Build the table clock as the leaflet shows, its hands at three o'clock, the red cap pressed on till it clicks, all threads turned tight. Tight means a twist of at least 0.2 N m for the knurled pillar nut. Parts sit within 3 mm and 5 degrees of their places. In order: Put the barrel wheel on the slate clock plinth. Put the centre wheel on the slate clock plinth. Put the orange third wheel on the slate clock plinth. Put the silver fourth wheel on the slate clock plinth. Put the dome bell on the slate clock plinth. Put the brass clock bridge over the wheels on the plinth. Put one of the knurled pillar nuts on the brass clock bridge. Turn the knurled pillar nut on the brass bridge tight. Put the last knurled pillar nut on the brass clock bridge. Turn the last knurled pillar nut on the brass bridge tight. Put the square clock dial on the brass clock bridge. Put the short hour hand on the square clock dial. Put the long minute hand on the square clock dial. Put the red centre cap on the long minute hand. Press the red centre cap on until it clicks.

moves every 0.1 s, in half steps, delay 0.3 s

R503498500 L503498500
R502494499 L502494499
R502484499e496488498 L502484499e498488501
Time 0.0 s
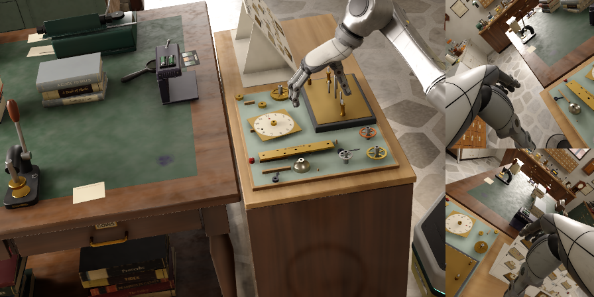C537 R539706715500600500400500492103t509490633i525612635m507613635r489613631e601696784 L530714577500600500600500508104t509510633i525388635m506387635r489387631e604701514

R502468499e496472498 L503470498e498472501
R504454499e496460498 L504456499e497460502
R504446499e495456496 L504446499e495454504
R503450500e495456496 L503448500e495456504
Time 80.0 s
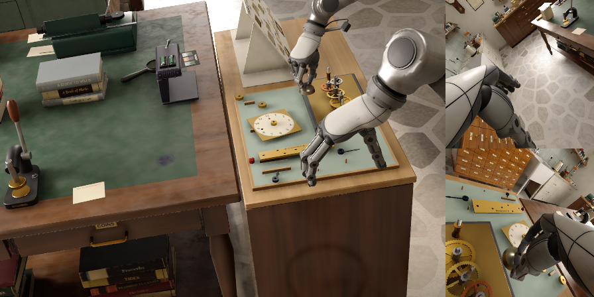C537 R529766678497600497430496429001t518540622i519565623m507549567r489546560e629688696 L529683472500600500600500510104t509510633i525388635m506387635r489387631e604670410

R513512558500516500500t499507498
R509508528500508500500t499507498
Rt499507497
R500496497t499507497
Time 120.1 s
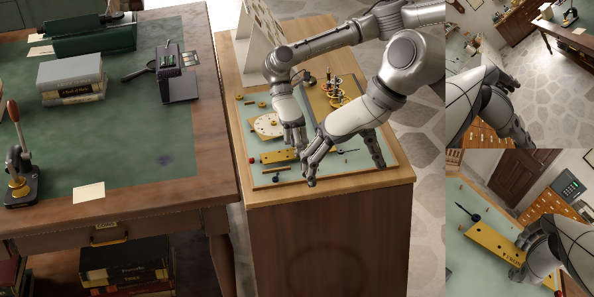C537 R515783618499599484520485403042t514522634i526580635m507580635r489544571e590717665 L529683472500600500600500510104t509510633i525388635m506387635r489387631e605670410

R502500493512500503500m500502500
R502500496510500503500
R503500498510500503500m500499500
R504500499508500501500
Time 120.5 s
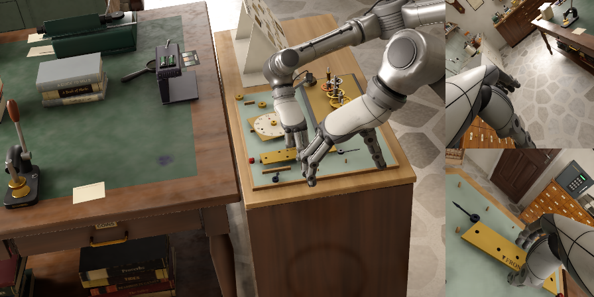C537 R516784616497600492519493402056t513515634i526587635m507588635r489544572e591716666 L529683472500600500600500510104t509510633i525388635m506387635r489387631e605670410

hold
R502498499
hold
hold
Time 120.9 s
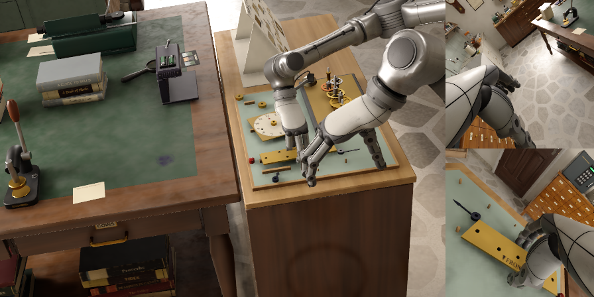C537 R516784616496600499519500402056t513514634i526587635m507587635r489544572e591715666 L529683472500600500600500510104t509510633i525388635m506387635r489387631e604670410

R502500499498500501500
R502500499496502501500t500502500i500498500m500498500
R503500500t501505500i500495500m500495500
hold
Rt501505500i500495500m500495500
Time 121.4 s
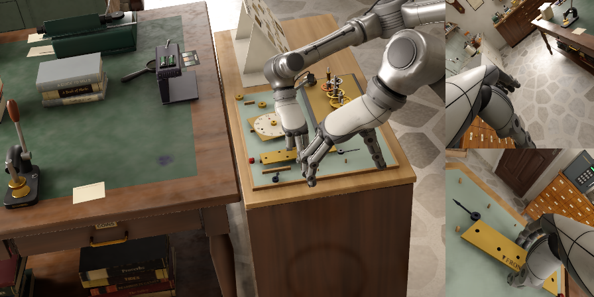C537 R516784616496600497519498402056t513515634i526586635m507587635r489544572e591716666 L529683472500600500600500510104t509510633i525388635m506387635r489387631e605670410

Rt501504500i500495500m500495500
Rt501504500i500501500m501500500
Ri500499500m500499500
Rt501510498i499496499m500496498r500500497
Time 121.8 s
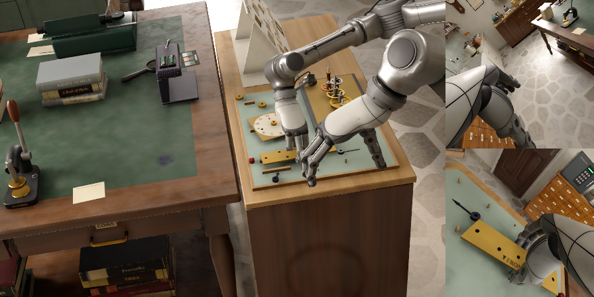C537 R516785616496600497519498402045t513520634i526581635m507581636r489544572e591716666 L529683472500600500600500510104t509510633i525388635m506387635r489387631e605670410

Rt501516497i499491499m499491498
R502498499t501517496i499490498m500490497r500500497
Rt501518497i499490499m500490498r500500497
Rt501518496r500500497
Rt501518497r500500497
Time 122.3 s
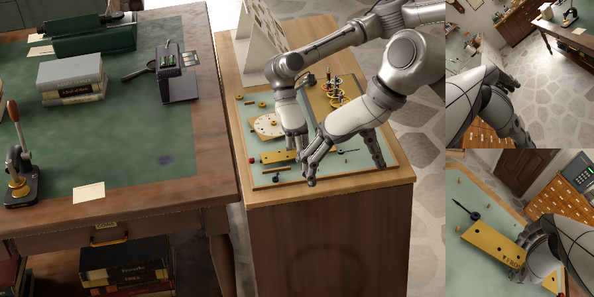C537 R516785616496600497519498402043t514522634i525581635m507581635r489544569e591716666 L529683472500600500600500510104t509510633i525388635m506387635r489387631e605670410

Rt501518496r500500497
Rt501518496r500501497
Rt501518496r500501497
R503496500t501518496r500501497
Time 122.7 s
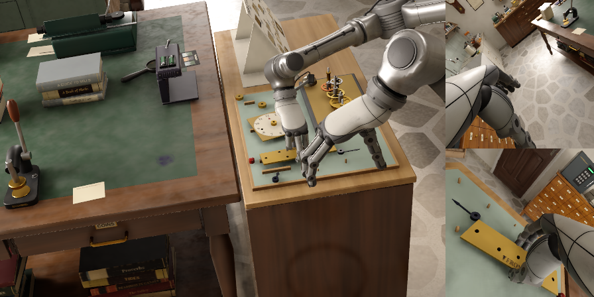C537 R516785616496600497519498402043t514522634i525581636m507581635r489544565e591716666 L529683472500600500600500510104t509510633i525388635m506387635r489387631e605670410

R503494500t501518496
R502492499t501518496r500501499
R502490499t501518496m499490497r499502499
R502490499t501518496
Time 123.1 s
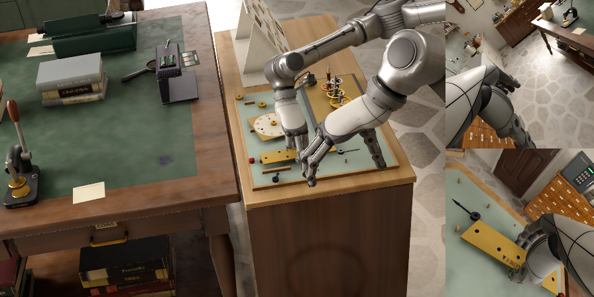C537 R516785616496600497519498402043t514522634i525581636m507581635r489545561e591716666 L529683472500600500600500510104t509510633i525388635m506387635r489387631e605670410

R503490500t501518496
Rt501518496
Rt501518496
Rt501518496
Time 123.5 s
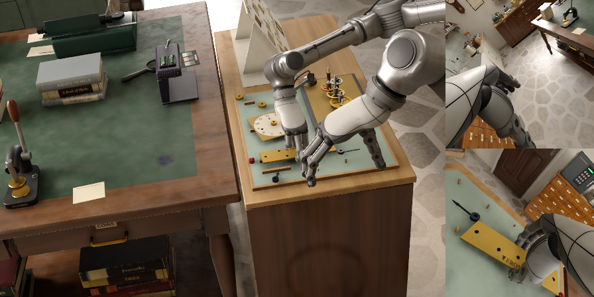C537 R516784616496600497519498402043t514522634i525581636m506581635r489547560e591716667 L528683472500600500600500510104t509510633i525388635m506387635r489387631e605670410

Rt501518496
Rt501518496
R502490499502500499500t501518496
R502486499502500496500t500518496
